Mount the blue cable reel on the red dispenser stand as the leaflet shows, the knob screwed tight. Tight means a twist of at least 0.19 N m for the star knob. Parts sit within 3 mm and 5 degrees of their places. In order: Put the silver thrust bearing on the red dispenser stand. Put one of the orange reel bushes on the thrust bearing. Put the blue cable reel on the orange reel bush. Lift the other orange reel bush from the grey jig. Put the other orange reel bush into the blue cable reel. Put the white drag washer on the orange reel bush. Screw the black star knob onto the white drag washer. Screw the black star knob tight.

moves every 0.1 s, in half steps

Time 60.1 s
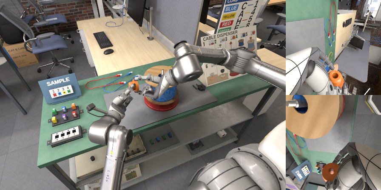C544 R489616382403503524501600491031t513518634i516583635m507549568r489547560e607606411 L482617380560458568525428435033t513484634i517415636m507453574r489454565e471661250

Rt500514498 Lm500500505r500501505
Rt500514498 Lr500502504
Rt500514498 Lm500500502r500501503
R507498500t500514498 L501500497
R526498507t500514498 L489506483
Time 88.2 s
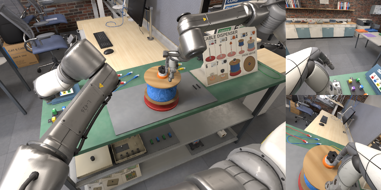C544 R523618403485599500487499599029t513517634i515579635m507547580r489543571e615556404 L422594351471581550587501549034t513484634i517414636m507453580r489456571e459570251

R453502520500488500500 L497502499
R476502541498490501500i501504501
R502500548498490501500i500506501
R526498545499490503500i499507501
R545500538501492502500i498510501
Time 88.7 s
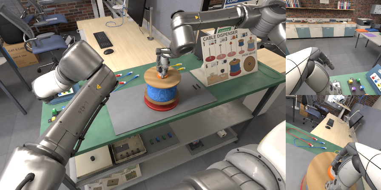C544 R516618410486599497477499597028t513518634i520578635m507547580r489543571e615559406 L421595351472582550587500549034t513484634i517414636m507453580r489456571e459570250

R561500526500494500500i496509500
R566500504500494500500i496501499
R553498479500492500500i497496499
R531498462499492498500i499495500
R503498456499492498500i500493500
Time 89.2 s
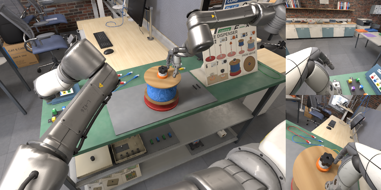C544 R529619410485599497470499595034t513517634i514588635m507547580r489543571e628558410 L422594351472582550587500549034t513484634i517414636m507453580r489456571e459570250

R484500458499492498500i501496500
R469500470500490500500i502496500
R454500484500488500500i502499500
R452502506500488500500i502504501
R460502527500490500500i501506501
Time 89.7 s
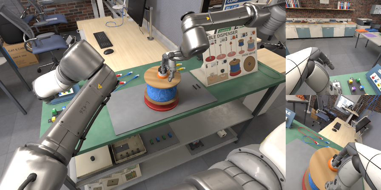C544 R521618404487599496462499593028t513518634i517578635m507547580r489543571e620559408 L421595351472582550587500549034t513484634i517414636m507453580r489456571e459570250

R484500543500490500500i500508501
R507498550498492501500i500508501
R531498549499492503500i499508500
R549500540501492502500i498507500
R559500520500492500500
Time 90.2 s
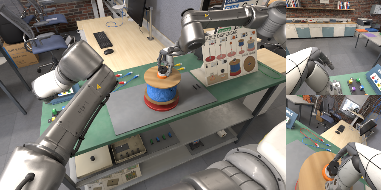C544 R522619414487599495454499589035t513518634i518591636m507547580r489543571e627563412 L421595351472582550587500549034t513484634i517414636m507453580r489456571e459570250

R556498496500492500500i498496500
R541498475500492500500i498494500
R523498462500492500500i498492499e512490500
R500500458499492498500i499491499
R481498458499490498500i501490499
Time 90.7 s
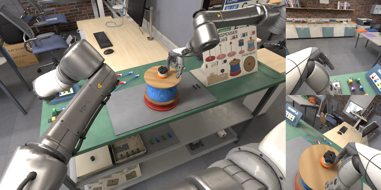C544 R531619409487599494449498586034t513517634i514589635m507547580r489543571e634561413 L421595351472582550587500549034t513484634i517414636m507453580r489456571e458570250

R461500468500490500500i502493500
R449502487500490500500
R455502511500490500500i501503501
R470502531498490501500i500506501
R491500543498490501500i500508501
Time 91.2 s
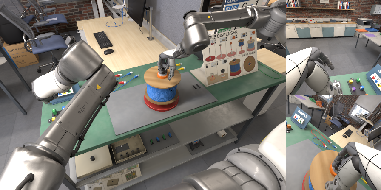C544 R520619406488599493441499581028t513518634i517576635m507547580r489543571e626563412 L421595351472582550587500549034t513484634i517414636m507453580r489456571e459570250

R506500548500492500500i499509501
R519500545500496500500i498511501
R527500535501498502500i498507500
R521498518i497501500
R510496505500500500500i498498500
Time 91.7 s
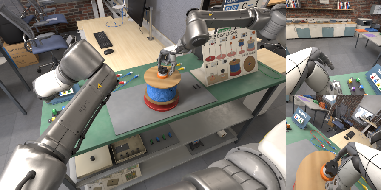C544 R523619415488599492437498577034t513518634i517589636m507547580r489543571e631566414 L421595351472582550587500549034t513484634i517414636m507453580r489456571e458570250

Ri498496500
Ri499495499
Ri500494499
Rt500499500i500500499
R501498502501506502500t500503500i501501500
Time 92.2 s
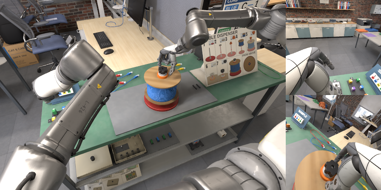C544 R523619415489599492437499577034t513517634i515588635m507547580r489543571e631566414 L421595351472582550587500549034t513484634i517414636m507453580r489456571e458570250

R495496503501514502500
R490496506500520500500
R488498507500520500500t501503499
R492498505500514500500t500503500
hold
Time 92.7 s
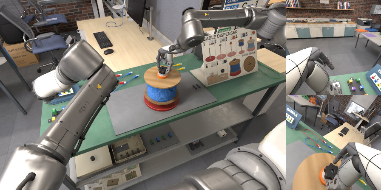C544 R520619417488599493448499585030t514522634i516589635m507547580r489543571e626564412 L421595351472582550587500549034t513484634i517414636m507453580r489456571e458570250

Rt500502500
R504498500t500503500
Rt500503500
Rt500503500
Rt500502499i501495500m500500499
Rt500509498i501488500m500500497r500501498
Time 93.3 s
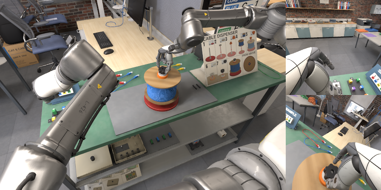C544 R520619417488599494448499586027t514524634i516588635m507547580r489543571e626564412 L421595351472582550587500549034t513484634i517414636m507453580r489456571e458570250

Rt501517496i502481498m500500496r500500497
Rt502520495i502482497r500500497
Rt502523494i501483496m500500497r500500497
Rt502523494m500500497r500500497
R500496500500508500500t502523494m500500497r500500497
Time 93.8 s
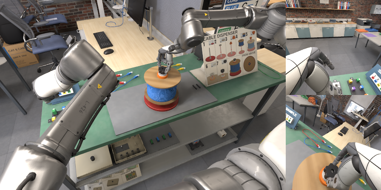C544 R520619417488599494448499586018t515527634i517576635m507547575r489543567e626564412 L421595351472582550587500549034t513484634i517414636m507453580r489456571e458570250

R503498501501520502500t502523494m500500497r500500497
R503498501501534502500t502523494m500500497r500501497
R502498499500546500500t502523494m500500497r500501497
R501498502500546500500t502523494m500500497r500501497
R501498502502536499500t502523494m500501497r500501498
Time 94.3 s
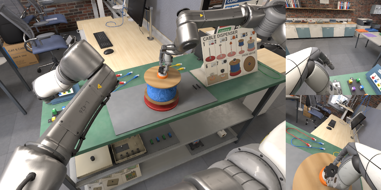C544 R520619417486599496472500596018t515527634i516576635m507547571r489544563e619560409 L421595351472582550587500549034t513484634i517414636m507453580r489456571e459570250

R501498502502522499500t502523494
Rt502523493i503485496r500502499
Rt502523493
Rt501523493
Rt501521495i502487497
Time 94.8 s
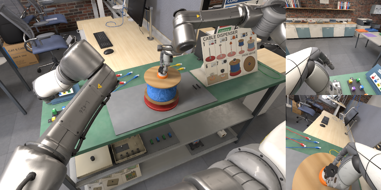C544 R520619417486599499485499599019t515527634i517576635m507548568r489547560e616559407 L421595351472582550587500549034t513484634i517414636m507453580r489456571e459569250

R501498502501500502500t500509498i500494499
Rt500499500i499500500
Ri500501500
hold
Rt500501500i500502500
Rt500500499i500502500
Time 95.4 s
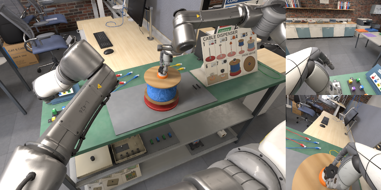C544 R520619417486599499485499599023t514524634i517578635m507548568r489547560e617559407 L421595351472582550587500549034t513484634i517414636m507453580r489456571e459570250

Rt499495499i500506500m500500502r500499502
Rt498489499i500510500m500499506r500498505
Rt498489500i500508501m500498508r500499506
Rt499495500m500499508r500499506
Ri499500500m500500506r500499505
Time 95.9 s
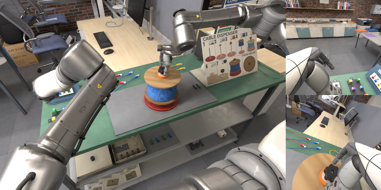C544 R520619417486599499485499599037t512513634i517587636m507546577r489545567e617559407 L421595351472582550587500549034t513484634i517414636m507453580r489456571e458570250

Rr500498504
Ri500499500r500499503
Rt500501500
Rm500500501
hold
R503498498500490500500
R503498498500476500500
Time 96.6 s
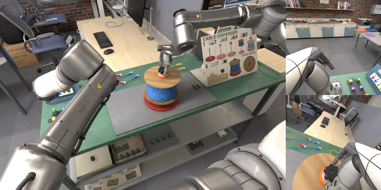C544 R520619417486599499483499598036t513515634i516586636m507547580r489543571e617560407 L421595351472582550587500549034t513484634i517414636m507453580r489456571e458570250

R504498500500458500500
R503498501500440500500
R504498502500430500500
R504496502500428500500
R502496499498428501500
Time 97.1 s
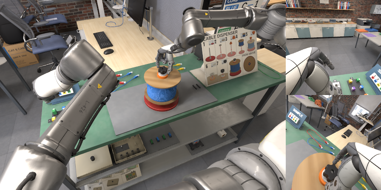C544 R520619417490599493436499577036t513515634i516586636m507547580r489543571e628567414 L421595351472582550587500549034t513484634i517414636m507453580r489456571e458570250

R500498500498430501500t500499501i500499500
R500498500499440503500t501502501i500496500
R503498501499452503500t501503500i500495500
R504498500499472503500i500495500
R503498498498488501500t501503500i500494500
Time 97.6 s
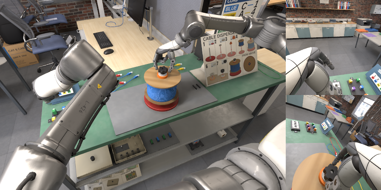C544 R520619417494599489408499539031t513517634i516582636m507547580r489543571e632578418 L421595351472582550587500549034t513484634i517414636m507453580r489456571e458570250

Rt501503500i500494500
Ri500494500
Rt501504500i500494500
Rt501504500i500499500
Rt501504500
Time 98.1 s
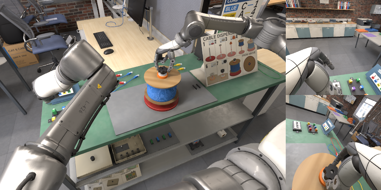C544 R520619417494599488407499538023t514522634i516576636m507547580r489543571e632579418 L421595351472582550587500549034t513484634i517414636m507453580r489456571e458570250

Rt501504500
Rt501504500
Rt500504499i500492498
Rt501512497i502484496m500500497r500500497
Rt501519495i503477493
R503498498500508500500t501520495m500500496r500500497
R503498498500520500500t502521495i503479494m500500497r500500497
R503496498501536502500t501520495m500500497r500500497
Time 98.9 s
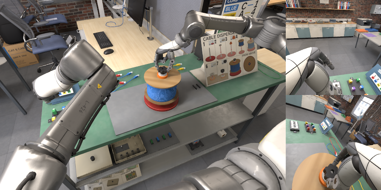C544 R520619417494599488410499544019t514525634i517573635m507547576r489544567e632577418 L421595351472582550587500549034t513484634i517414636m507453580r489456571e458570250

R503496498501548502500t501520495m500500497r500500497
R505498497500556500500t501521495m500500497r500501497
R502498496500558500500t501521495m500500497r500501497
R502496496500558500500t501520495m500500497r500501497
R502498496500558500500t502520495m500500497
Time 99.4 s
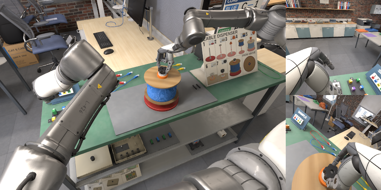C544 R520619417488599492436499577019t514525634i517573635m507547572r489544563e628566413 L421595351472582550587500549034t513484634i517414636m507453580r489456571e458570250

R502498496500558500500t502520495m500500497r500501498
R502498496502558499500t502521495m500501498
R502498496502550499500t501520495m500501498r500502499
R500496496502540499500t502520495m500501499
R501498497500524500500t502521495
